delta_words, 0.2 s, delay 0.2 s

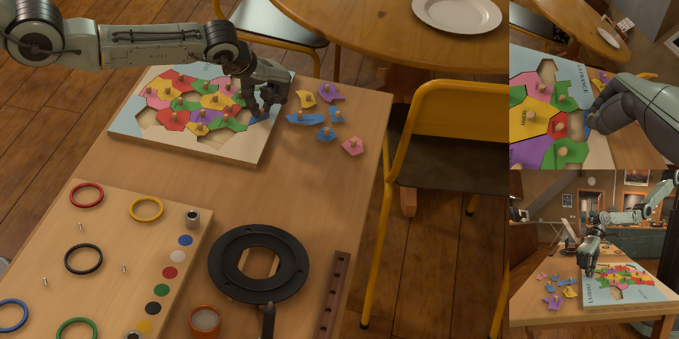R 58 982 1250, 2 100 0, 81 -2 59, 1, tips 20 41 149, 22 69 151, 8 53 81, -14 50 72. Base. Camera 1019, 3 68 73, 100 -4 0

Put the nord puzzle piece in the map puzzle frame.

R right 0 open 8t500494500i499506500m500499502r500499502 B500500500
